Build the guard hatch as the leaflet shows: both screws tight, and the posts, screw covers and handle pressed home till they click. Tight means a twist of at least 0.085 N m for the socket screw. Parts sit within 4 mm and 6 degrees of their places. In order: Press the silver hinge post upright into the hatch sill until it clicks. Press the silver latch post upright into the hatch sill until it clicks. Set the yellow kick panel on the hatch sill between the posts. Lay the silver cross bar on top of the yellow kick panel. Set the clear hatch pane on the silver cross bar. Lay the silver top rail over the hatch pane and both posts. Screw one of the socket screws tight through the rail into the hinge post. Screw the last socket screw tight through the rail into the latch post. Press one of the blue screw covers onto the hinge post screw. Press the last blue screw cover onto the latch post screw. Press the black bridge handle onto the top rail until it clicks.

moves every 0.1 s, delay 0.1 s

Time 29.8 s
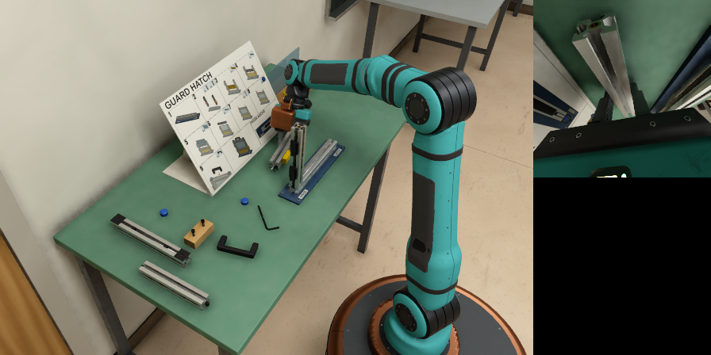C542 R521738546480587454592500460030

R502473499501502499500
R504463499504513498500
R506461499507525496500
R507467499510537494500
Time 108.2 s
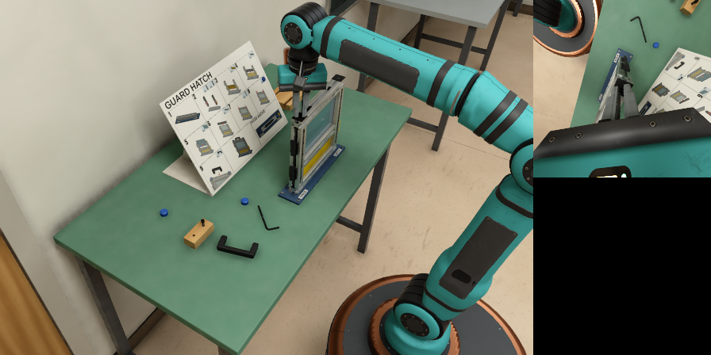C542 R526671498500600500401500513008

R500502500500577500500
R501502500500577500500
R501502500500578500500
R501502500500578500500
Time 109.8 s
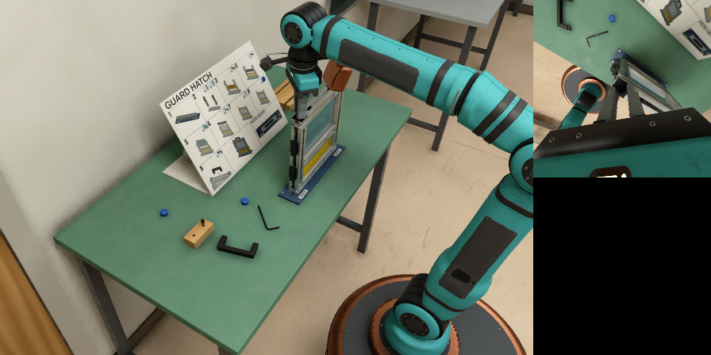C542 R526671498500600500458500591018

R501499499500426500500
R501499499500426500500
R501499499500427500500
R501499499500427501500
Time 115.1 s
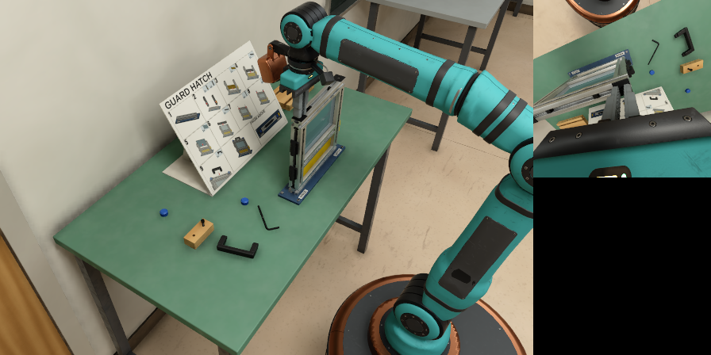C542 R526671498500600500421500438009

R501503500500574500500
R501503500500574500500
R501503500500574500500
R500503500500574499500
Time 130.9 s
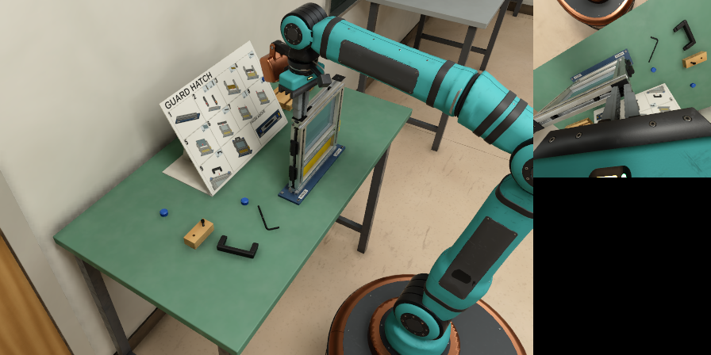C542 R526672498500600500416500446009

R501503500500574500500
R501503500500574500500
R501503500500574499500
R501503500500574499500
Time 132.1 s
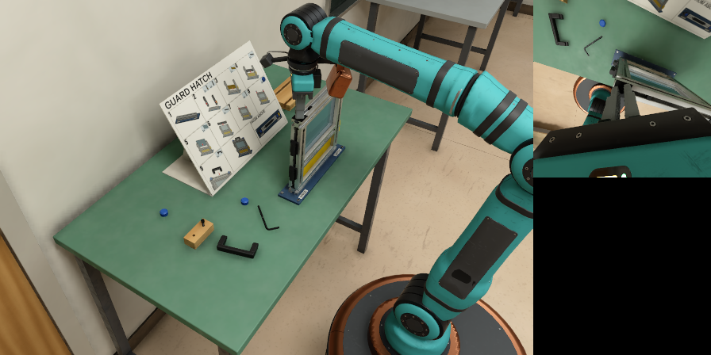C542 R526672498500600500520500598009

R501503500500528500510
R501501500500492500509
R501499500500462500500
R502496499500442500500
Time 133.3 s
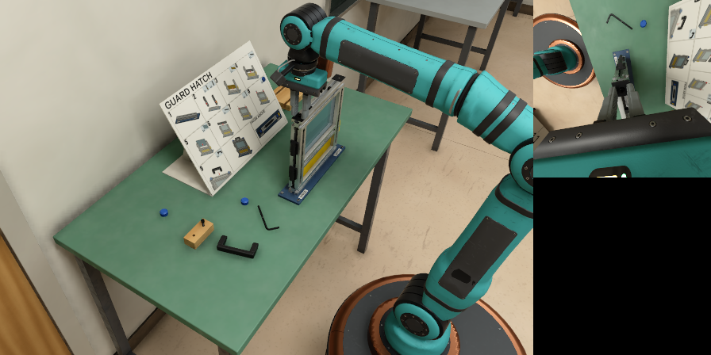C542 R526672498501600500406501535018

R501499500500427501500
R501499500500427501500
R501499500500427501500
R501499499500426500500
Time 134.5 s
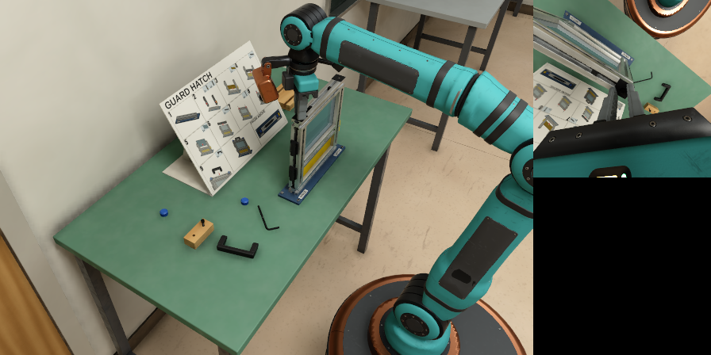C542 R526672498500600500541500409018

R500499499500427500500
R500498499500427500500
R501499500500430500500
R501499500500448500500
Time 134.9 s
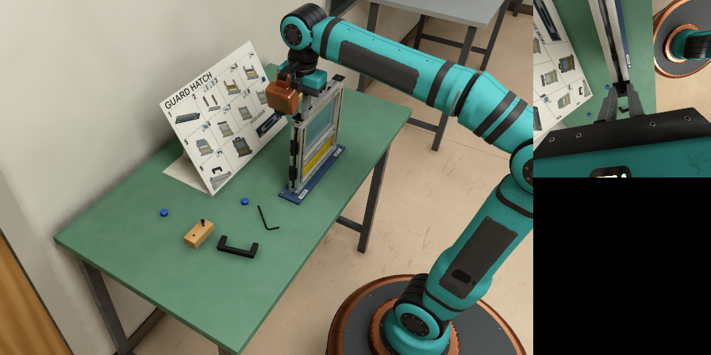C542 R526672498500600500593500463018

R501499500500469500500
hold
hold
R501499499
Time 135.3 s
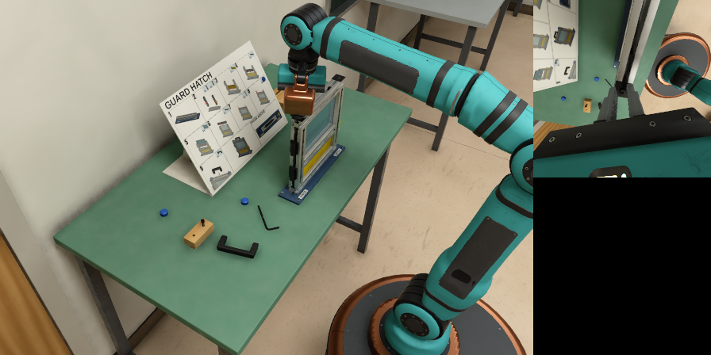C542 R526672499500600500599500489018

hold
R501499499500497500500
R501499499500479500500
R501499499500457500500
R501499499500440500500
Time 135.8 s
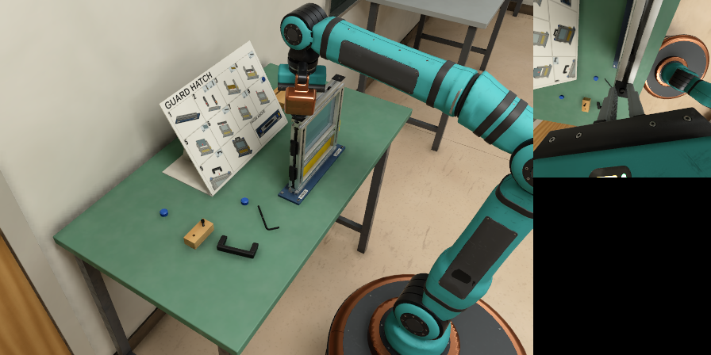C542 R526672498500600500600500499018

R501499499500435500500
R501499500500450500500
R501499500500470500500
hold
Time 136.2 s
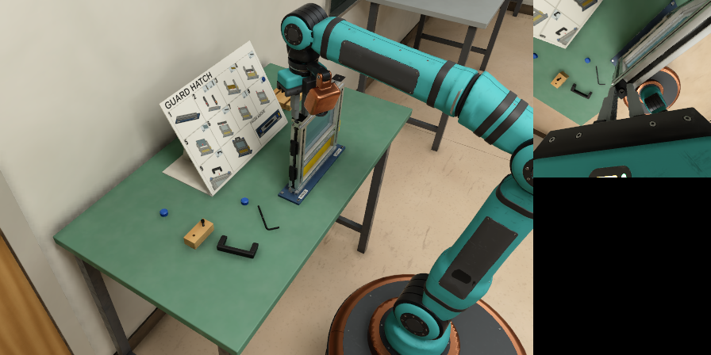C542 R526672498500600500582500557018

hold
hold
hold
R500499499500500500482
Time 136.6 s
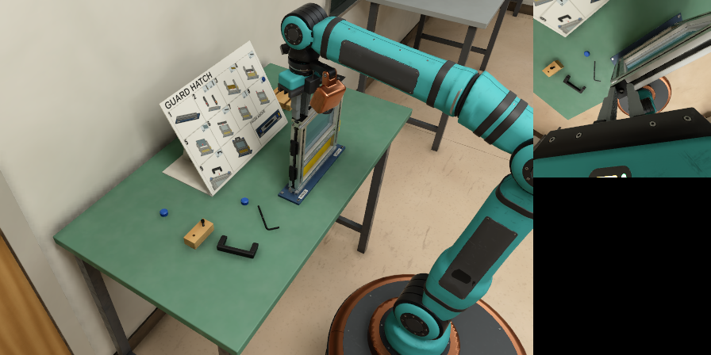C542 R526672498500600500578500562018

hold
hold
hold
R501499499500503500500
R501500499500522500500
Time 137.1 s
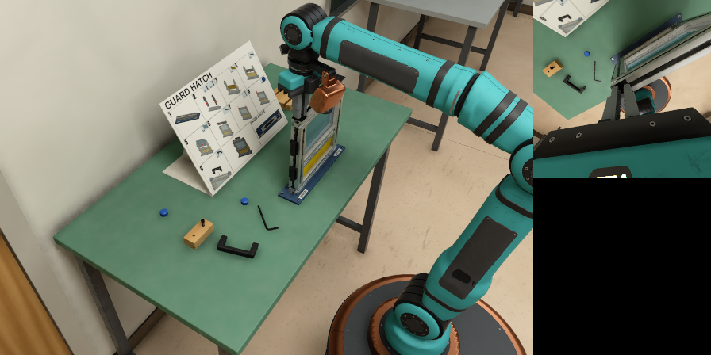C542 R526672498500600500579500562008

R501501500500543500500
R501502500500560500500
R501502500500568500500
R501502500500572500500
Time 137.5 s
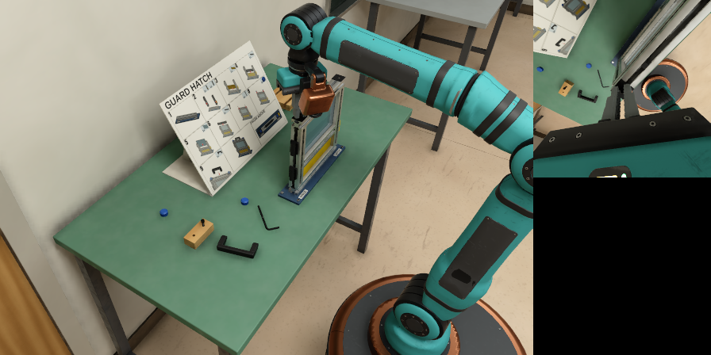C542 R526672498500600500599500515008

R501502500500573500500
R501502500500574500500
R501502500500574500500
R501502499500574500500
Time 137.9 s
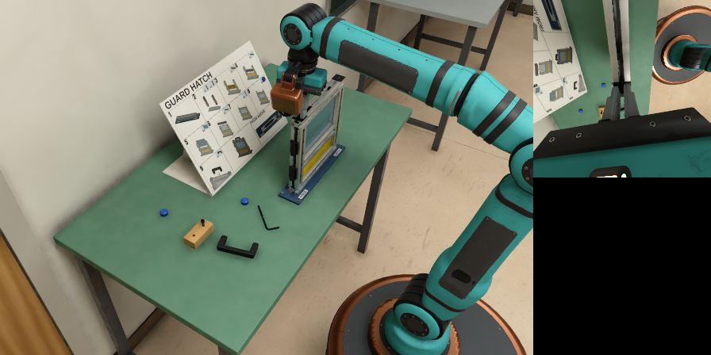C542 R526672498500600500581500442008

R501502499501574500500
R501502499501574500500
R500502500501574500500
R500502500500573500500
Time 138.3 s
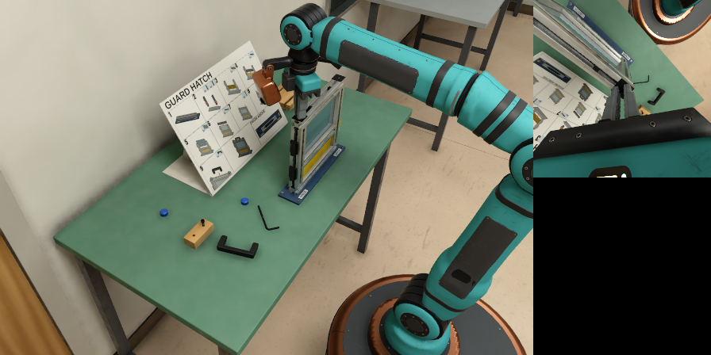C542 R526672498500600500516500401008

R501502500500573500500
R501502500501574500500
R501502500501574500500
R501502500501574500500
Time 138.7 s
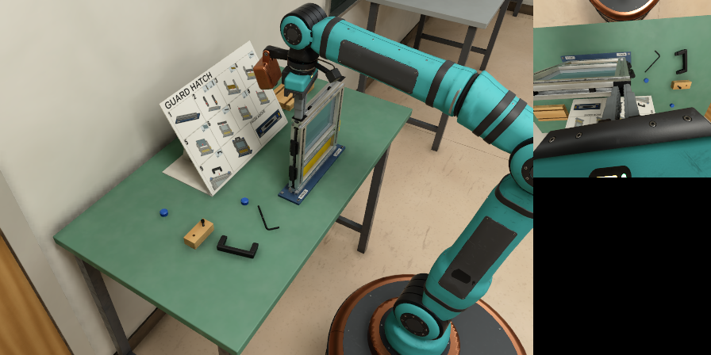C542 R526672498500600500442500418008

R501502500501574500500
R501502500501574500500
R501502500500574500500
R501502500500574500500
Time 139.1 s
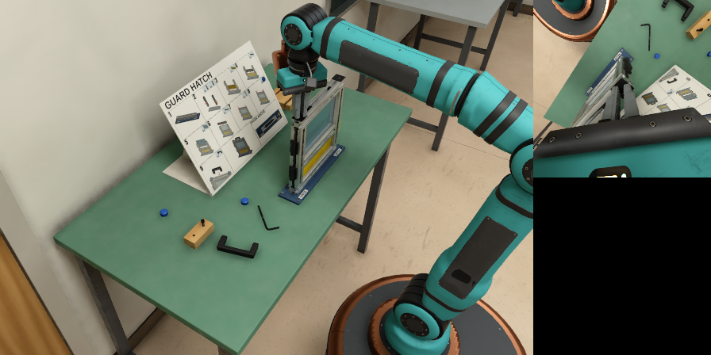C542 R526672498500600500402500483008

R501502500500574500500
R500502499500574500500
R500502499500574500500
R500502499500573500500
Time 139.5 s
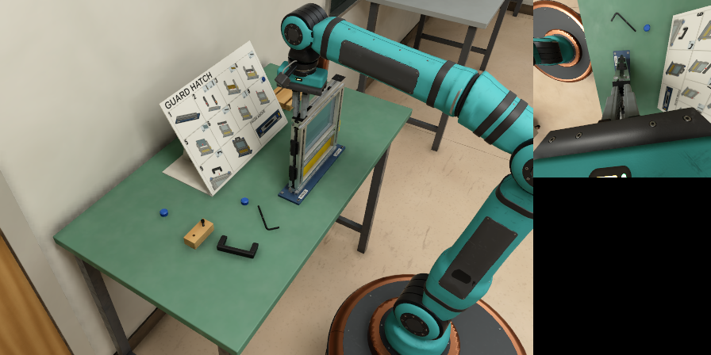C542 R526672498500600500418500557008

R501502500500573500500
R501502500500574500500
R501502500500574500500
R501502500500574500500
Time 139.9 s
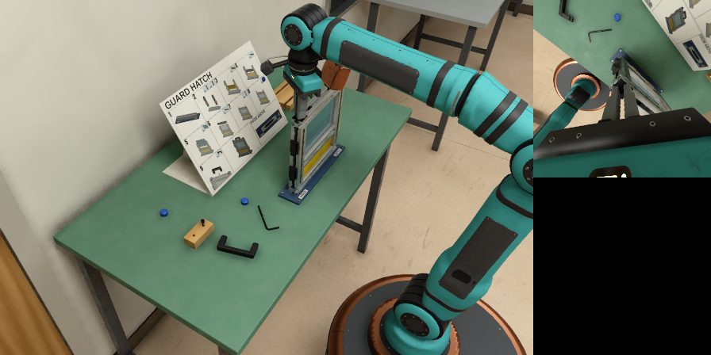C542 R526672498500600500482500598008

R501502500500570500500
R501502499500552500500
R501502499500528500510
R501500499500492500500
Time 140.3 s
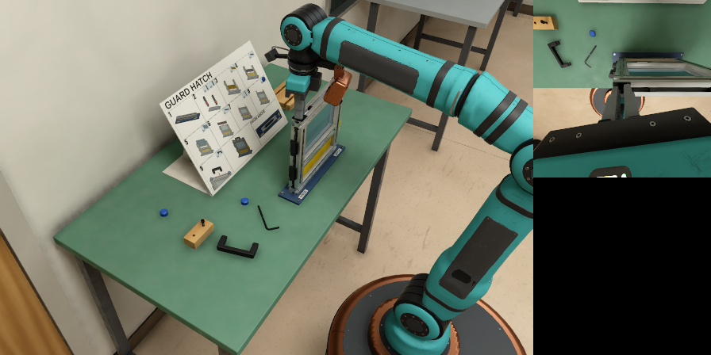C542 R526672498500600500541500591012

R501499499500462500500
R501497499500441500500
R501497499500432500500
R501498500500428500500
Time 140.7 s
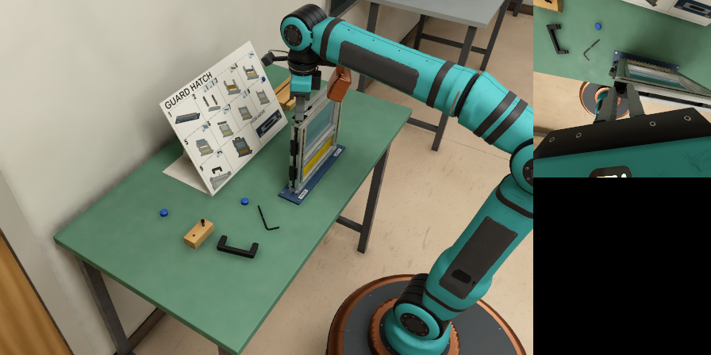C542 R526672498500600500495500600018

R501499500500427500500
R501499500500427500500
R501499499500427500500
R501499499500426500500
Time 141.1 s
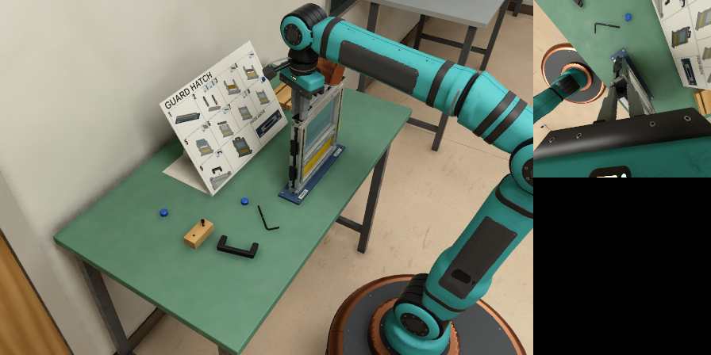C542 R526672498500600500427500568018

R501499499500426500500
R501499499500426500500
R501499499500427500500
R501499499500427501500
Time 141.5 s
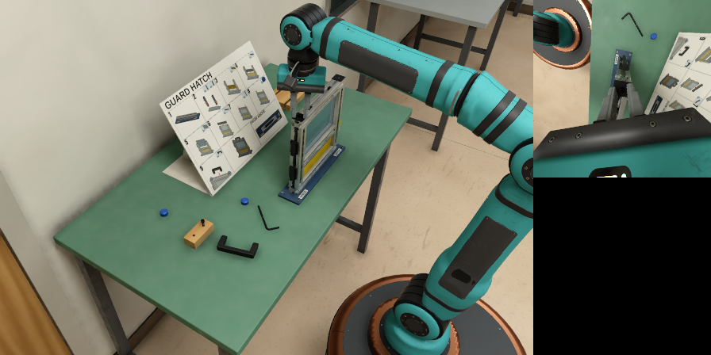C542 R526672498501600500400501496018

R501499499500427501500
R501499500500426501500
R501498500500426500500
R501499500500426500500
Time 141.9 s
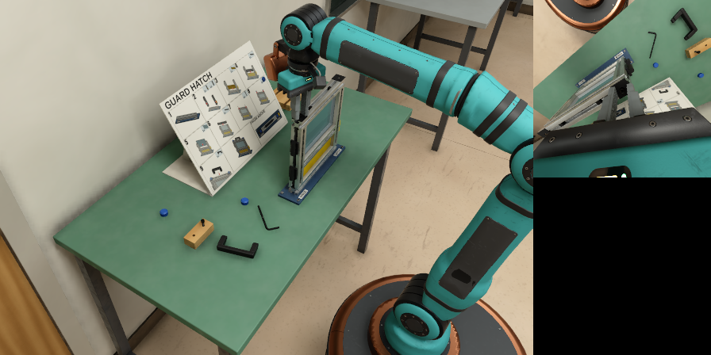C542 R526672498500600500432500427018

R501499499500427500500
R501499499500427500500
R501499499500427500500
R501499499500426500500
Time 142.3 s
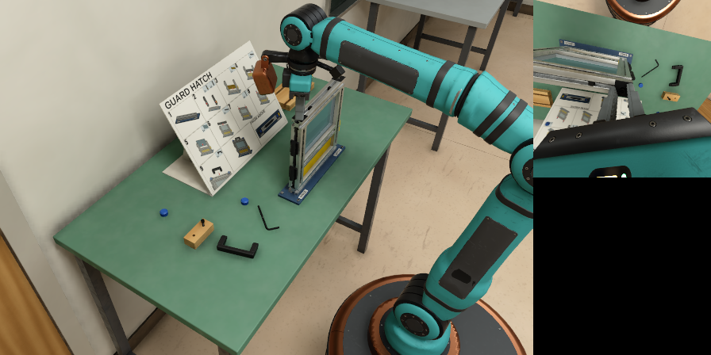C542 R526672498500600500503500400018

R501499500500426500500
R501499500499426500500
R501499500499427500500
R500499499499427500500
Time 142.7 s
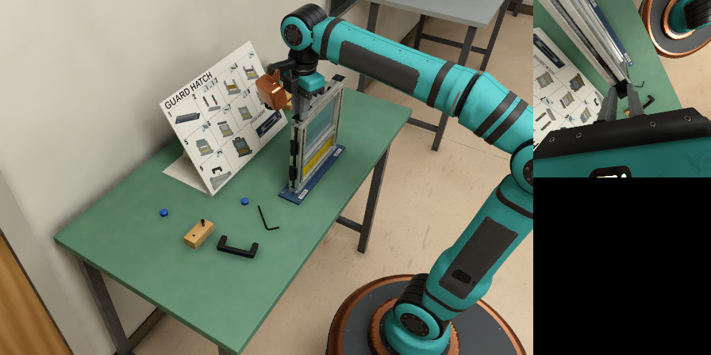C542 R526672498500600500572500431018

R500499499500430500500
R501499499500448500500
R501499499500469500500
hold
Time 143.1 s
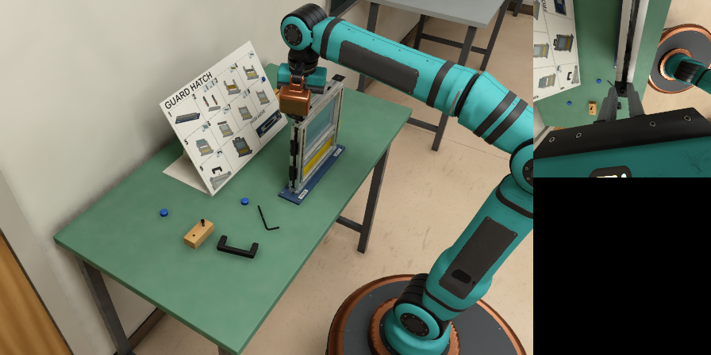C542 R526672498500600500599500485018

hold
hold
hold
R501499500500479500500
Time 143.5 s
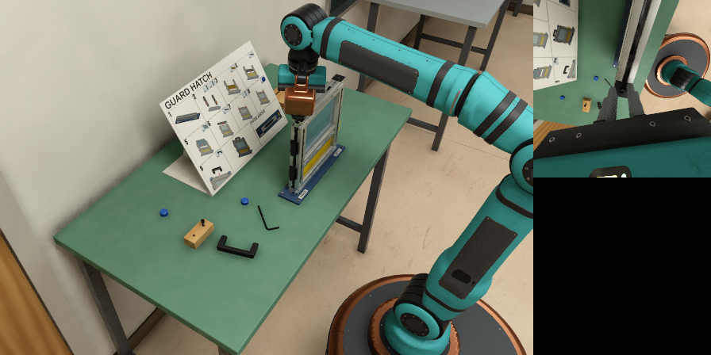C542 R526672498500600500599500489018

R501499500500457500500
R501499500500438500500
R501499499500434500500
R501499499500450500500
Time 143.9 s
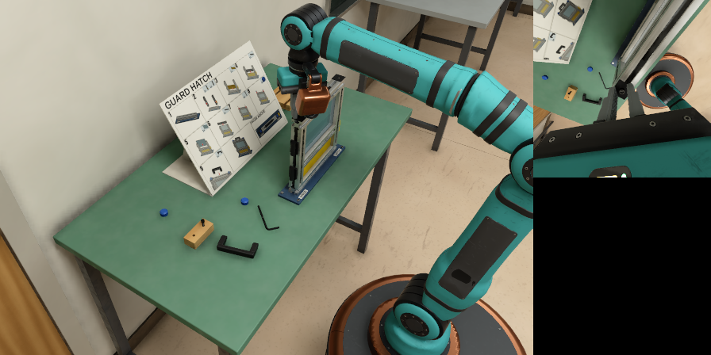C542 R526672498500600500592500540018

R501499499500470500500
hold
hold
hold
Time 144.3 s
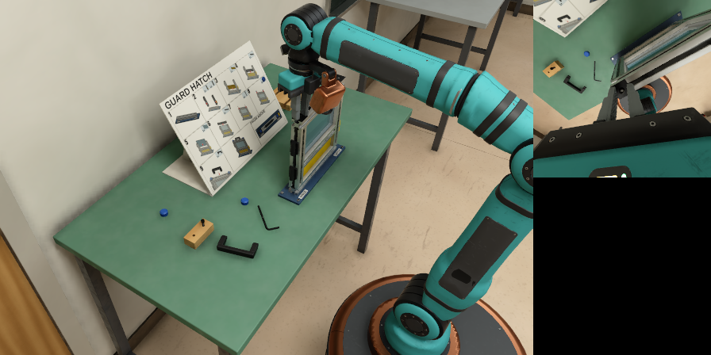C542 R526672498500600500578500562018

hold
R500499499500500500482
hold
hold
R501499500
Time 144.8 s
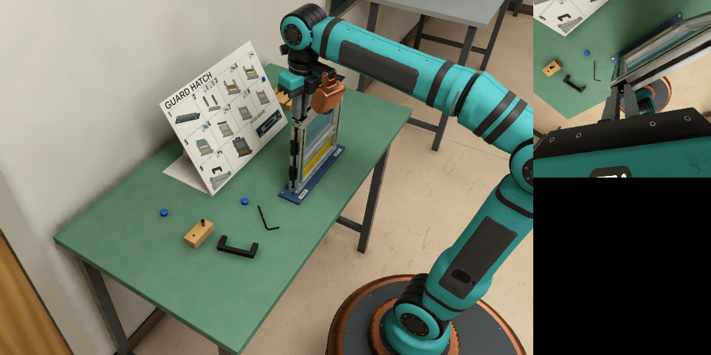C542 R526672498500600500578500562009

R501499500500503500500
R501500500501522500500
R501501500501543500500
R501501500501560500500
R501501500500568500500
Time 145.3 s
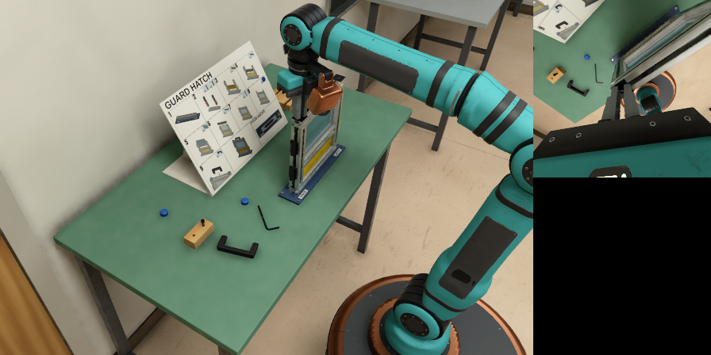C542 R526672498500600500591500541009

R501501500500572500500
R501501500500573501500
R501501500500574501500
R501501500500574500500
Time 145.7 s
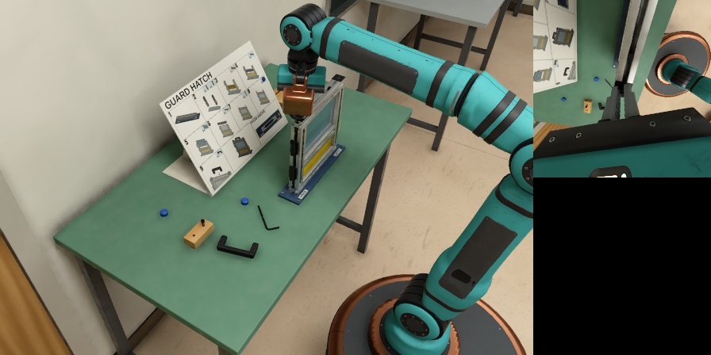C542 R526672498500600500595500468009

R501501500500574500500
R501501500501574500500
R501501500501574500500
R501501500501574500500
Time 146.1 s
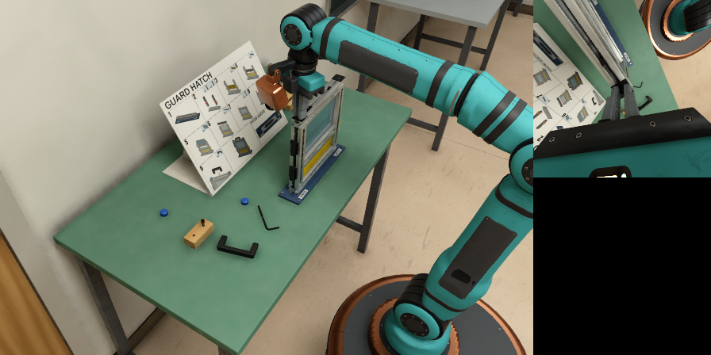C542 R526672498500600500544500410009

R501501500500574500500
R501501500501574500500
R501501500501574500500
R501501500501574500500
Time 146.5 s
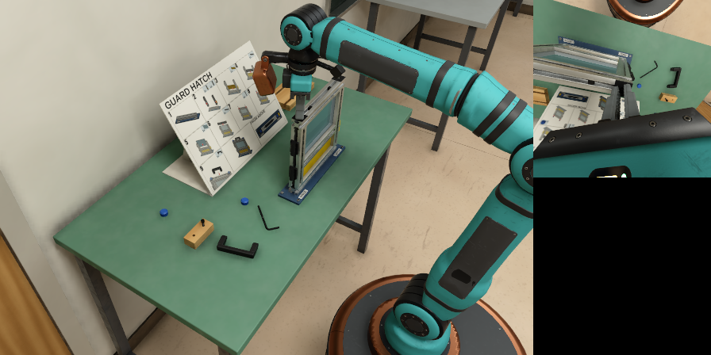C542 R526672498500600500468500405009

R501500500500574500500
R501500500500574500500
R501500500500574500500
R501500500501574500500
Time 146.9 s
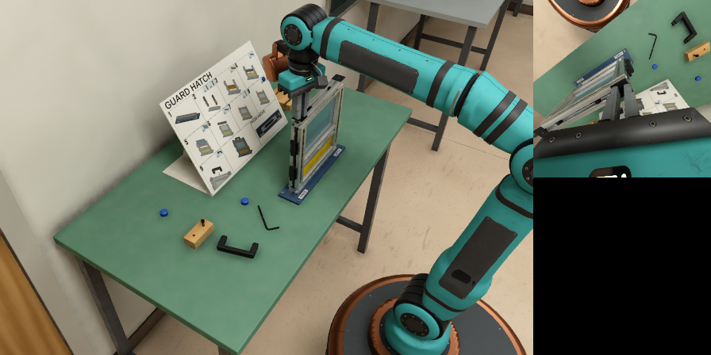C542 R526672498500600499411499455009

R501500499501574499500
R501500499500574499500
R501500499500574500500
R501500499500574500500
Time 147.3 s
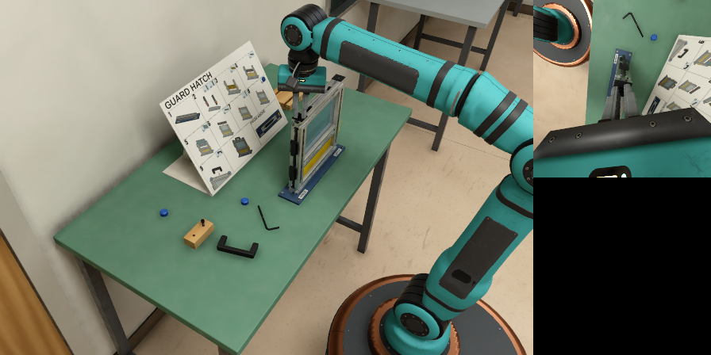C542 R526672498500600500405500531009

R500500499500574500500
R500500499500574500500
R500500500500574500500
R501500500500574500500
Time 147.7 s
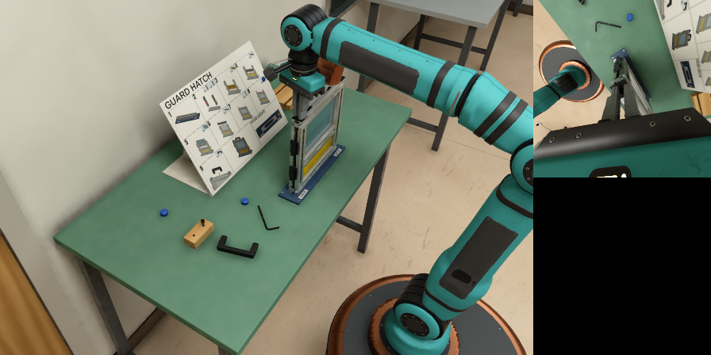C542 R526672498500600500454500589009

R501500500500574500500
R501500500500570500500
R501499500500552500500
R501499500500531500500
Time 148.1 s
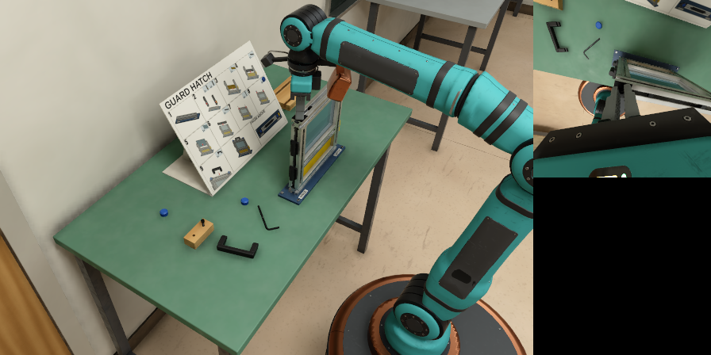C542 R526672498500600500528500596009

hold
hold
hold
hold
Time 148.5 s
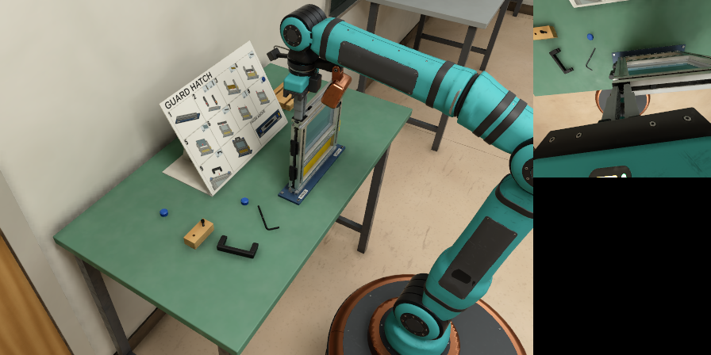C542 R526672498500600500545500589008

R501499500500500500514
hold
hold
hold
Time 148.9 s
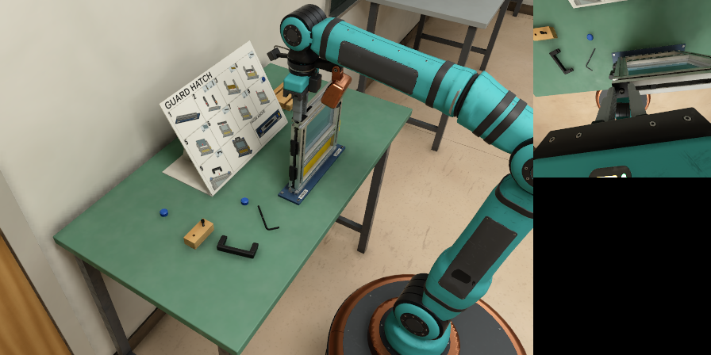C542 R526672498501600500545500589022

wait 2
R497489498500497500510
R491480496500493500500
R476478490500484500500
R461486483500476500500
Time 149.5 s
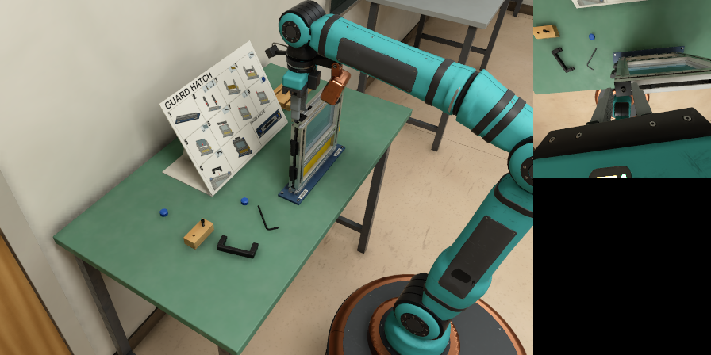C542 R524668498501600500540500592032

R450501475500466500500
R445516470500459500500
R444527466500455500500
R445534465500452500500
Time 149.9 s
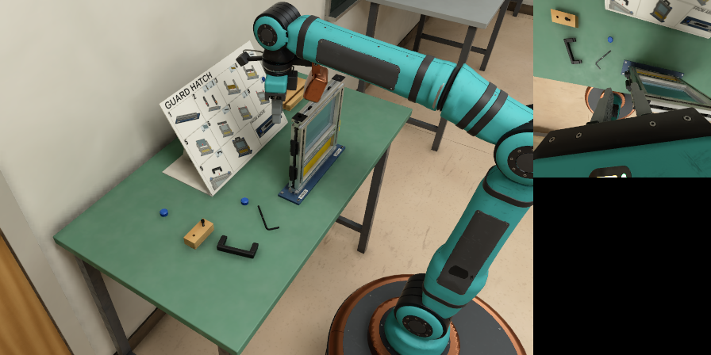C542 R508671490501600500502500600032

R446539465499451501500
R448541466499451501500
R452543468499451501500
R456543470500451501500
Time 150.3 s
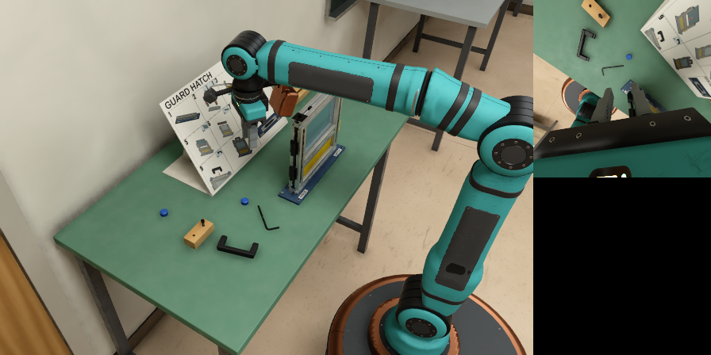C542 R491683480501600500452500588032

R460544472500450501500
R462544473500450501500
R463547474499450501500
R463550474499451501500
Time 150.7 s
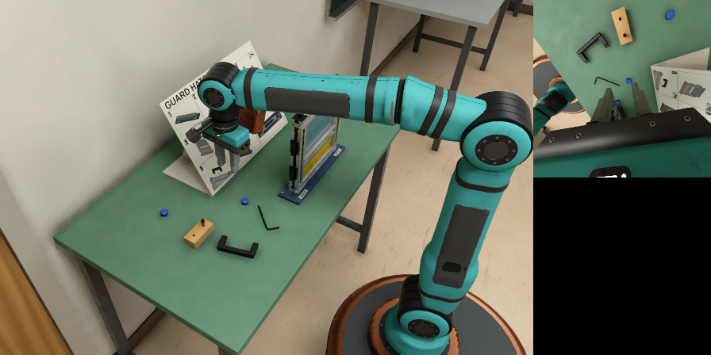C542 R478697472501600501414500552032

R464554474499453501500
R466556475500456500500
R471550478500464501500
R477540483500473501500
